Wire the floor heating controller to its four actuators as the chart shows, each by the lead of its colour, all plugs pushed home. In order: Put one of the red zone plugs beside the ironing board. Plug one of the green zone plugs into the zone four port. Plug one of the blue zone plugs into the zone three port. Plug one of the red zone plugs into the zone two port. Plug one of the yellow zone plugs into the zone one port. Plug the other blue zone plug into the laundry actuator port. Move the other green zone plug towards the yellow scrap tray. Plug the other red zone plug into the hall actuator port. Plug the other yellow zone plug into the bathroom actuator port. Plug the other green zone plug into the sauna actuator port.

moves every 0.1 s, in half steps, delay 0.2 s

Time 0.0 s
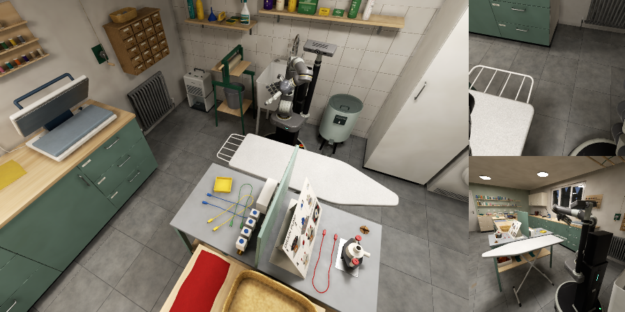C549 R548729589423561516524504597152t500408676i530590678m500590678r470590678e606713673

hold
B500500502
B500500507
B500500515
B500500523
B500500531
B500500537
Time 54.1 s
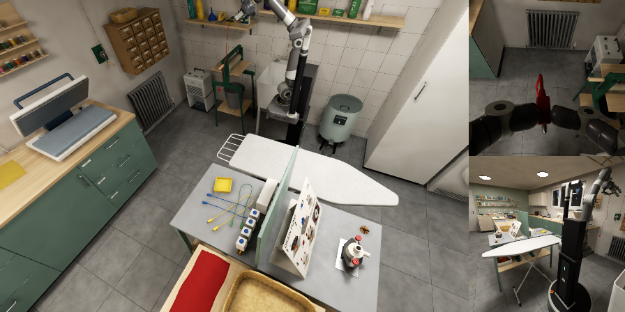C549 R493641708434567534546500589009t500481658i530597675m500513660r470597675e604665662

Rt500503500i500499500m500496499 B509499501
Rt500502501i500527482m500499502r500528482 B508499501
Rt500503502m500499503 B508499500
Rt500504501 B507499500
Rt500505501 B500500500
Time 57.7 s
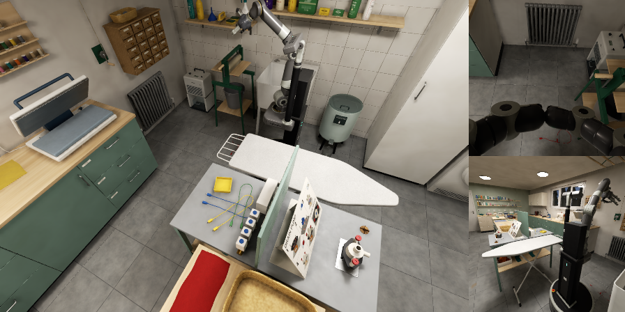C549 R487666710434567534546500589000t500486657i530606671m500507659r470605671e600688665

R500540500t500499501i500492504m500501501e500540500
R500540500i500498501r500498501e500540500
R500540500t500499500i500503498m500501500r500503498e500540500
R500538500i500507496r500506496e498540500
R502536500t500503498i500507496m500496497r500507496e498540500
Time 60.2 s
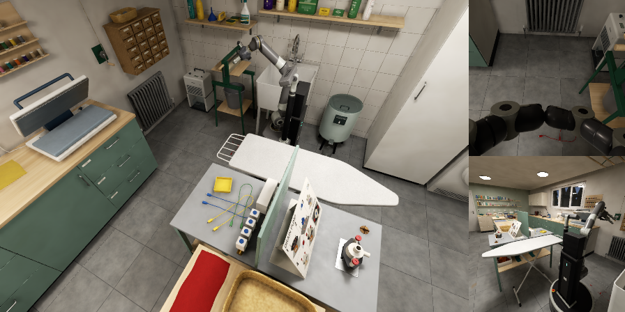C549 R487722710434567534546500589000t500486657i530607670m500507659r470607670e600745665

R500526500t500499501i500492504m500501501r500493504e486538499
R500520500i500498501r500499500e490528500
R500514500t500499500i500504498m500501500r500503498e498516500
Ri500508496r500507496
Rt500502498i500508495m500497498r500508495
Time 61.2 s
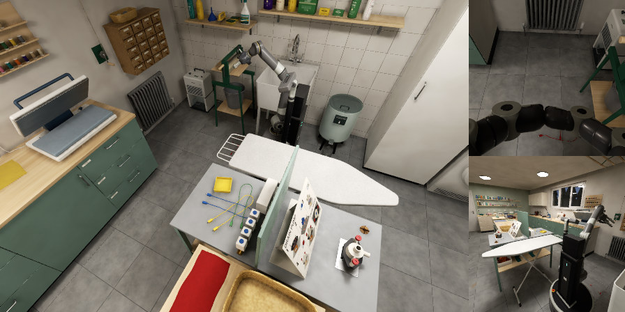C549 R487731710434567534546500589000t500487656i530606670m500506658r470606670e598755665

R465526519500494498500t500490502i500514491m500513502r500514491
R445548530498488496500t500486501i500520488m500518501r500519488
R433568538498484496500t500488501i500518487m500516501r500516489
R432588540498482496500t500493500i500513490m500509501r500512491
R437602536498478496500m500503500r500508493
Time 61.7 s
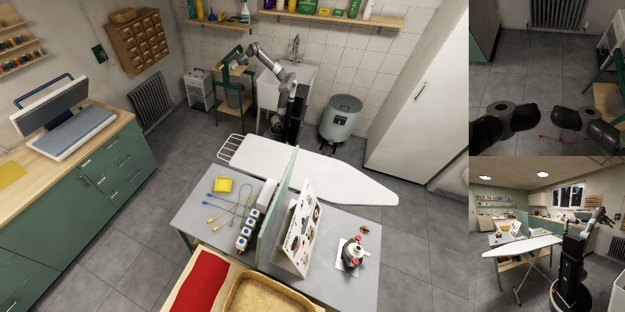C549 R480737714434568531541499591015t500479658i530612667m500517660r470612667e594755665

R445610532498476496500
R453616530500476496500t500500501m500499500
R461620527500476496500t500501500
R465624523498476494500r500501500
R469626519500476494500m500499500
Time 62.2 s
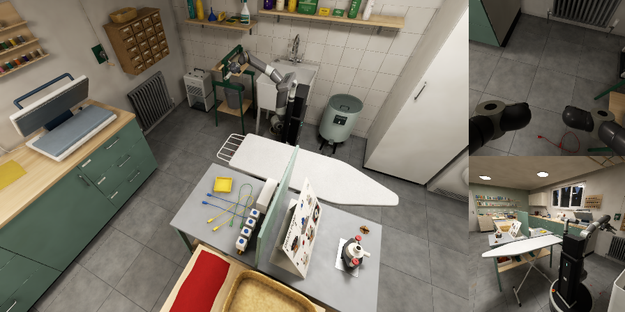C549 R464762722433572517524499597030t500472658i530625657m500526660r470623657e587755665

R473626517500478494500t500501500m500499500
R479626515500478494500
R481628513500476494500
R486628509500476494500
R488628510502476494500e432514501
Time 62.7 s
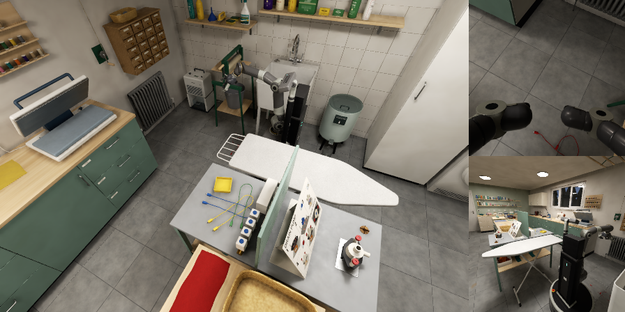C549 R455800728436577500498498600027t500473658i530625657m500524660r470625657e575755665

R490628508502476494500e428518505
R490628506502478494500e430522511
R496628508502478494500e431526517
R496628504502476494500e431530523
R498628504502476496500e431532527
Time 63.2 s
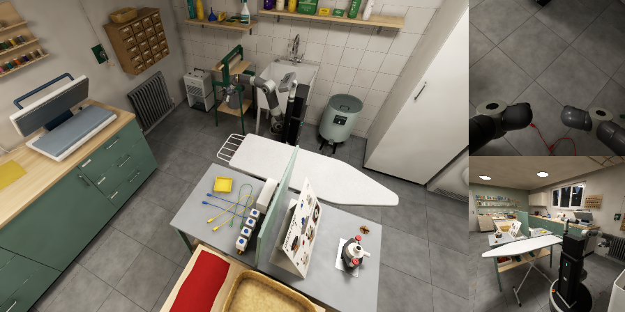C549 R451832729441580488477498597027t500474658i530625657m500524660r470625657e556760667

R500628502502478494500
R500628502504478494500
R502628500504478496500
R504628500504478496500
R506628500506478494500
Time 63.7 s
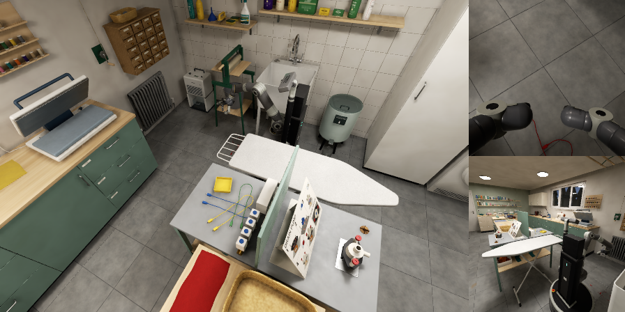C549 R450872730451584476453497588027t500474658i530625657m500524660r470625657e536770675

R506628498506476494500e441560534
R506626496506476496500e443564534
R506628496506478496500e449566534
R510626496506478496500e455570534
R510626496506478496500e457574534
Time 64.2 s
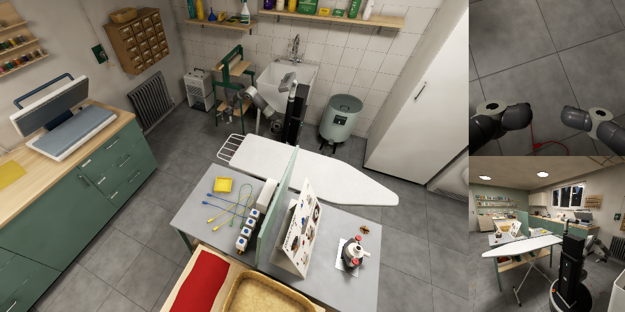C549 R452909730461587470433496574027t500474658i530625657m500524660r470625657e520786686

R510626496506478496500e459578532
R512626494506478498500e463580529
R514626493508478498500
R514626493508478498500
R514626493508478498500
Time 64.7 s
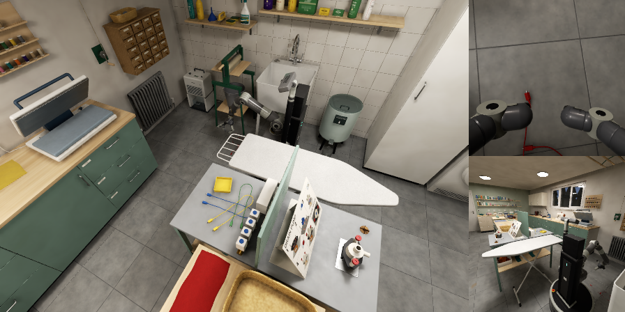C549 R455941728471590466419496559027t500474658i530625657m500524660r470625657e508808696

R516626493508478498500
R516626491508478498500e480598511
R516626491508480498500e484602509
R518624491506482500500e492602510
R518614493506488500500
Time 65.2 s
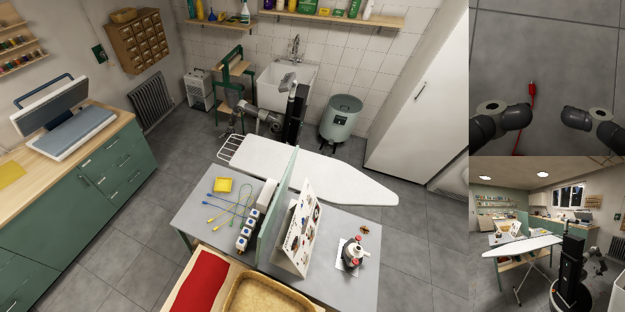C549 R459977726481592466408495539027t500474658i530625657m500524660r470625657e501834702

R516602493504492500500
R512580494504496502500
R508558494504498502500
R504530498
hold
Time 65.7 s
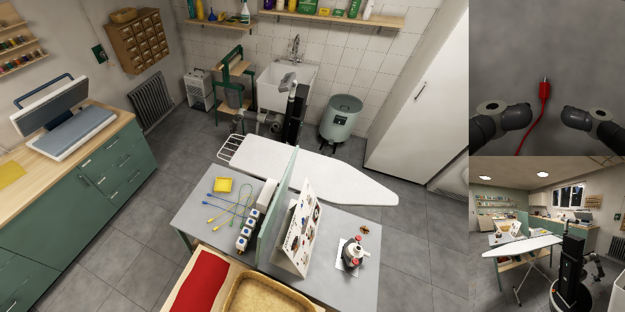C549 R464999724487593467403495526027t500474658i530625657m500524660r470625657e501860704

hold
hold
R494520496500502500500
R490542492
R492550492500504502500
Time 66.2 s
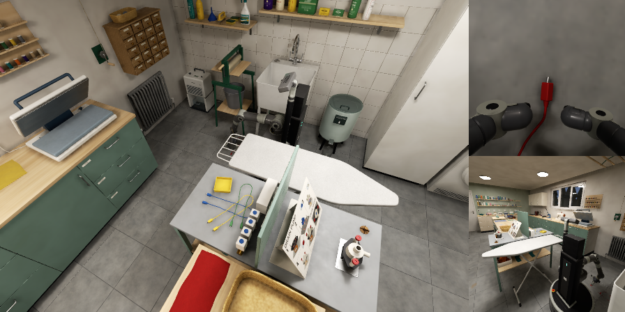C549 R465999723486594468403494525027t500474658i530625657m500524660r470625657e501863705

R492546496
R494542496
R496536496500502502500
R498528500
R500524500502502500500
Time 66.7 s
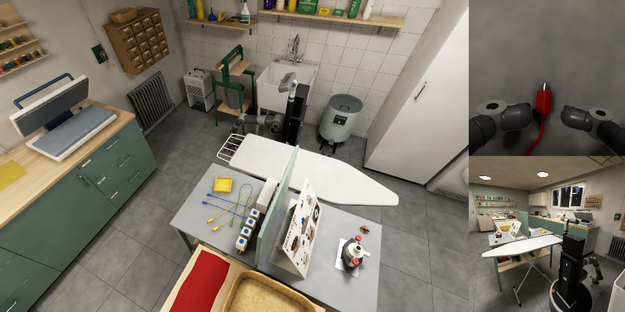C549 R463999721485594468404494527027t500474658i530625657m500524660r470625657e504876704

R498518500
R500514498
R500506500
hold
hold
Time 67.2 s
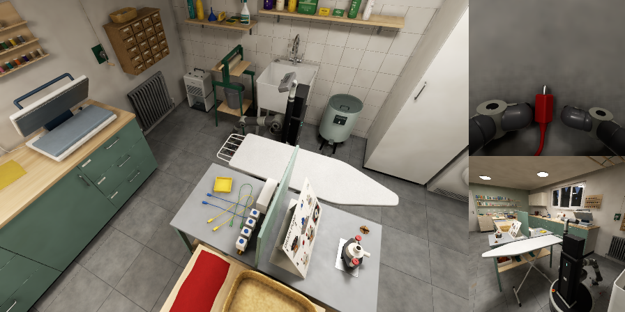C549 R462999721484594469404493529027t500474657i530625657m500524660r470625657e506883703

R500502500t500504501m500495500
hold
Rm500495500
Rt500504500m500495500
Rm500495500
Rt500504500m500495500
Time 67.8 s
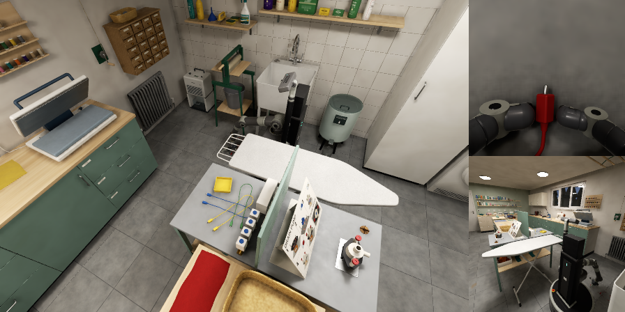C549 R463999721484594469404494529019t500476658i530625657m500519660r470625657e506883703

Rt500499500m500499500
Rt500501499i500499501m500497498r500499501
Rt500503498i500495505m500494496r500495504
Ri500492507r500491508
Rt500504499i500492507
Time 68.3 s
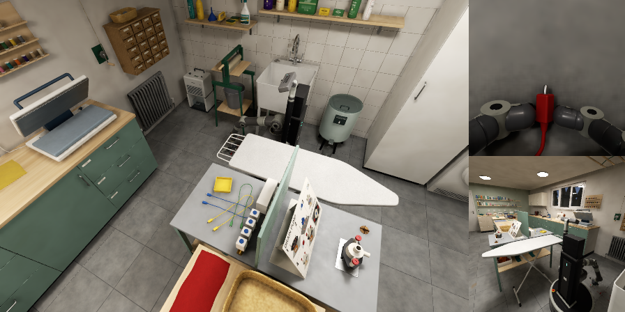C549 R462999721484594469404493529015t500477658i530625657m500516660r470625657e506883703

Rt500503500i500492506m500496499r500492506
Ri500492506r500492506
Rt500503499i500494505m500495498r500492506
R502496498i500493504r500492506
R502488498i500497502e492490494
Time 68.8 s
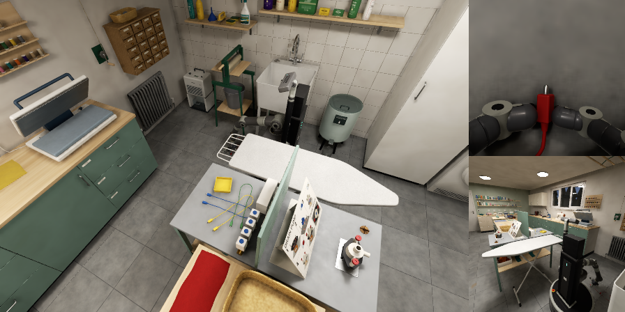C549 R462999721484594470404492529012t500479657i530612667m500515660r470618663e506883704

R500478500t500504499m500494498r500492506e490480496
R500466500i500504497r500494504e488464502
R500458500t500502500i500505496m500496499r500498501e486456501
R500456500i500508495r500503498e486456499
R500466500i500509494m500496497r500502498
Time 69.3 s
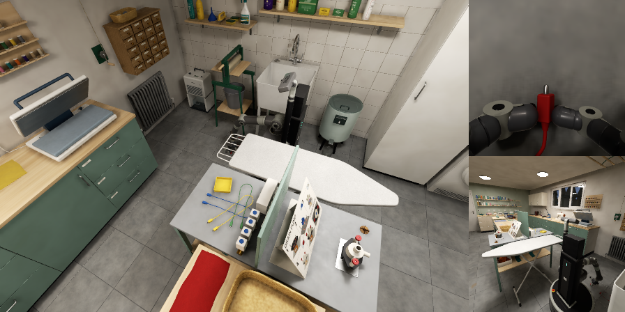C549 R463999721484594469404493529012t500479657i530605672m500514660r470608670e504877703

R500484500i500509493r500502498
R500496500m500496498r500502498
Ri500504497r500499500
Ri500506496
R500488502496500500500r500498501
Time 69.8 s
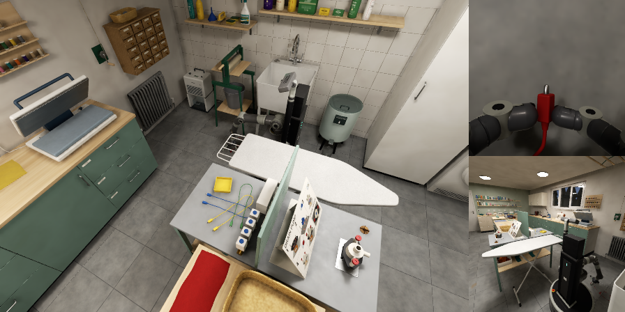C549 R462999721484594469404493529012t500479658i530610669m500515660r470611667e502870703

R502462504492502502500
R504432508488504502500
R506406512484504501500
R505388514480504501500t500502499i500499500r500499501e509422526
R507378514476506501500t500503499i500498501m500495497r500496502
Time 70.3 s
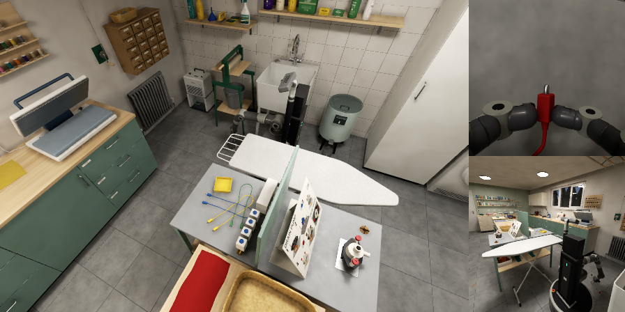C549 R463999722482591464405494531012t500479658i530616665m500515660r470609669e502863707

R505376514476506503500i500495504m500494497r500494504
R505374516476506503500t500503498i500492505m500493496r500492505e527422527
R503372514474506503500t500504498i500492505r500492504e529428523
R504372512474506505500i500497502r500494503e531432521
R503374514476508507500i500503498m500492496r500495502
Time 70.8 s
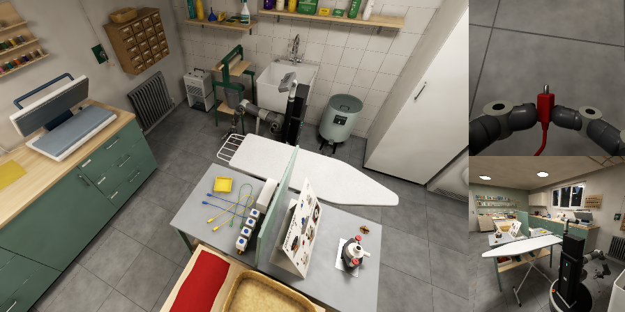C549 R464976726477582448407497537012t500479658i530609670m500514660r470602673e507839714

R502374512476508507500r500497502
R498372512474508507500
R496374510476506507500e538446513
R496374510476506509500e538448509
R496374508476508511500e540450509
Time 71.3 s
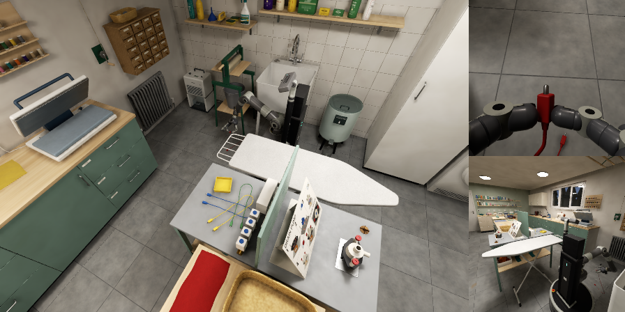C549 R464940729466567434411500545011t500479658i530605672m500514660r470596676e517819719

R496374508476508511500
R494372504478508511500
R496372504478508511500
R496374502477508513500
R498374500479508513500e538452491
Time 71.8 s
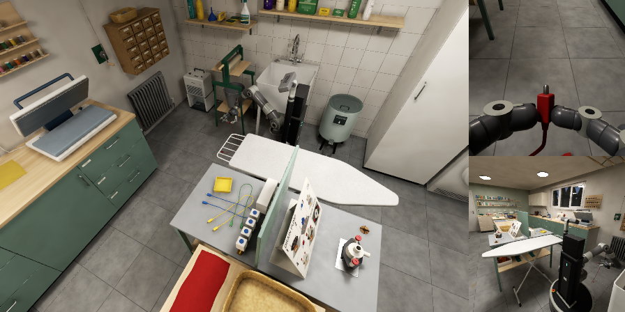C549 R463904730455549426415500552011t500479658i530605672m500514660r470595676e529803720

R500372498479508513500e537452485
R500372498481508513500
R504374494481508513500
R508372492481508513500
R510372490482508511500
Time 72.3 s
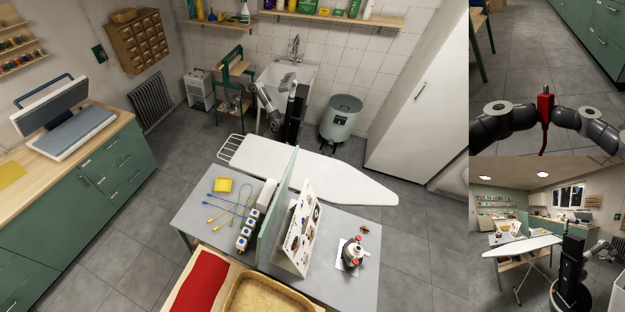C549 R462869730443530423420500559011t500479658i530605672m500514660r470595676e540788717

R512372490484508511500
R517372487485506513500
R519374487486506511500
R519374485488508512500e536458449
R521374485488506512500
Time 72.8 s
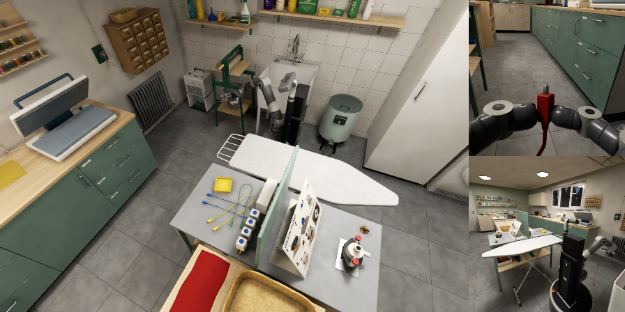C549 R466833727435513425425500566011t500479658i530605672m500514660r470595676e553774707

R521374485488506510500
R521376485490506510500
R519374483492506510500t500503499i500503498m500493496
R517374485492506508500i500504497m500494497r500501499
R517372487492506508500r500502499
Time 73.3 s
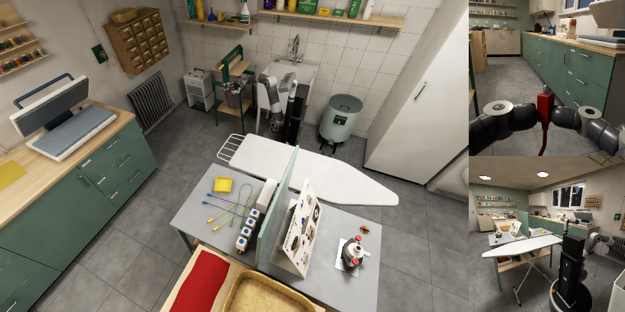C549 R471801723429501429429500571011t500479658i530605672m500514660r470595676e565763692

R517372487494506508500t500502500i500507495m500495498r500505497
R513372486494506506500i500509494r500508496
R511372486496506506500m500495497r500507496
R510372488496506506500t500503499m500494497r500504498
R510376490496508506500t500504498i500502499m500493496r500499500
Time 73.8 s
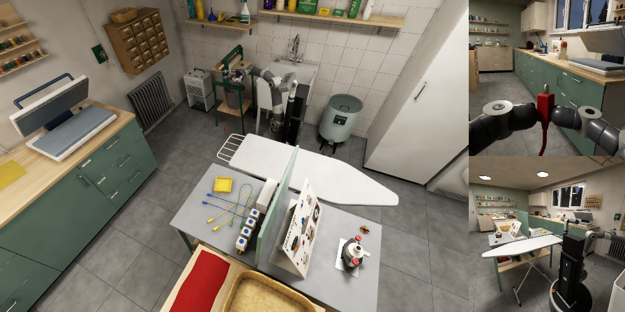C549 R476762719425492434434501575012t500479658i530608670m500514661r470601673e574757679

R510384490496508506500i500499501r500495502
R508402490t500505498i500497502m500492496r500494503
R504428494496504504500r500495503
R502458498t500504498i500498501r500496502
R502482500
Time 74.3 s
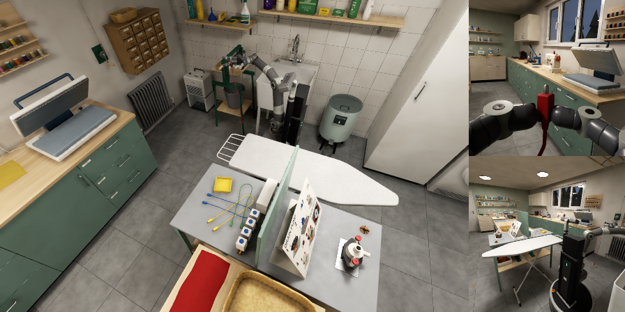C549 R478730716422488438438500578011t500480658i530609670m500514660r470599674e578756673

Rm500493496r500498501
Rt500502499i500505497m500495497r500502499
Ri500508494r500507497
Ri500510493r500510495
Ri500508494m500496497r500509495
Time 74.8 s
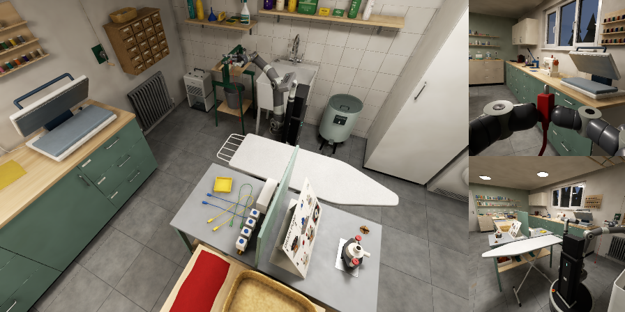C549 R478727716422486439438501579011t500480658i530605672m500514660r470596676e578756673

Ri500508494r500507496
R500494500
R500488500e500486498
R500480500e502476498
R500474498i500506495r500501499e502472498
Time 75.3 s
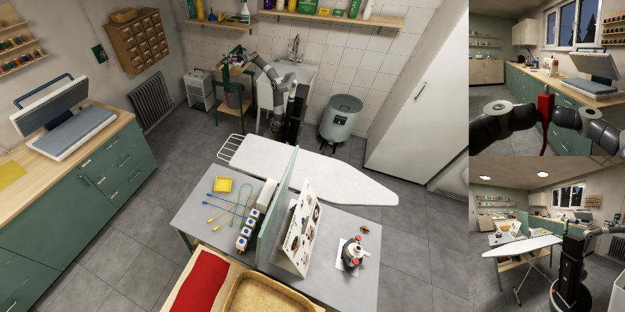C549 R478726716422486439438500579012t500479658i530610669m500514660r470608670e578756673

R500470500e500468498
R500462500e500462498
R500456500e500460500
R500450500e500460500
R500450500e500460500
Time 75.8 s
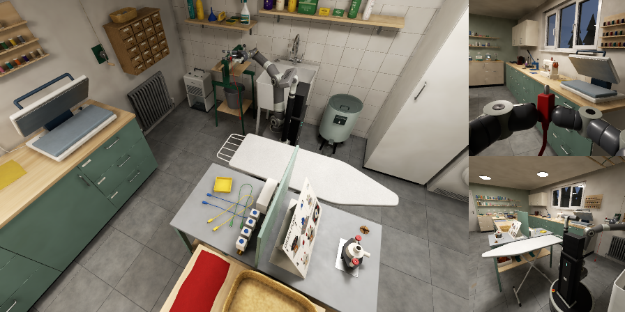C549 R478717716422486439438500579012t500479658i530610669m500514660r470609669e578747673

R502454500e500460500
R500460500e500460498
R500462500e500460498
R500460500e502460500
R500458500e502460500
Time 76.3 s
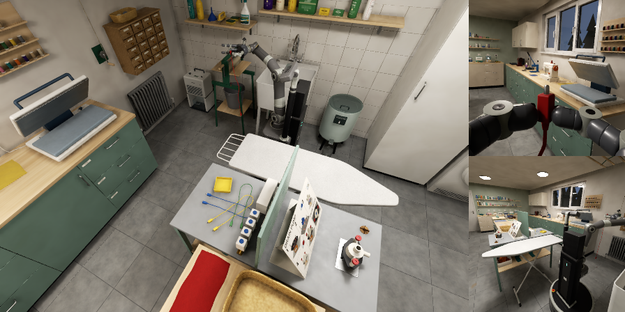C549 R478704716422486439438500579012t500479658i530610669m500514660r470609669e578736673

R500462500e500460498
R500460500e500460498
R500460500e500460498
R500462500e500460498
R500460500e502460500
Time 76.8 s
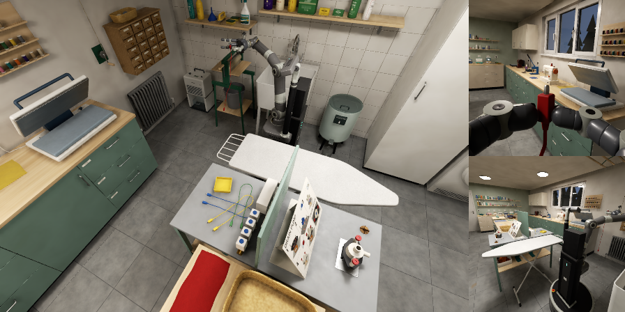C549 R478693716422486439438500579012t500479658i530610669m500514660r470609669e578725673

R500458500e502460500
R502462500e500460498
R500460500e500460498
R500458500e500460500
R500460500e500460500
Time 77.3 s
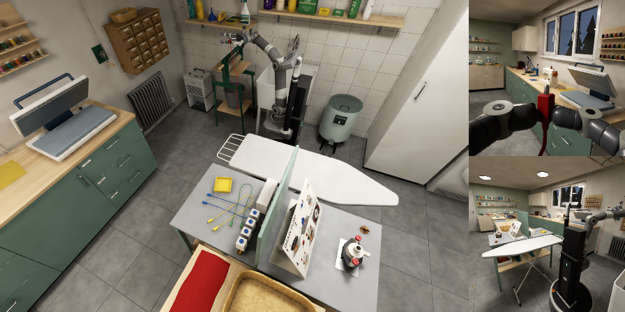C549 R478682716422486439438501579012t500479658i530610669m500514660r470609669e578714673

R500462500e500460498
R500458500e500460500
R500460500e502460500
R500460500e500460500
R500460500e500460498
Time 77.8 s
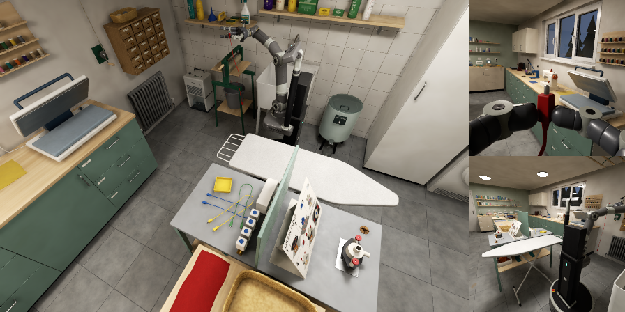C549 R478670716422486439438500579012t500479658i530610669m500514660r470609669e578702673

R500460500e500460498
R500460500e500460500
R500458500e502460500
R500460500e502460500
R500462500e500460498
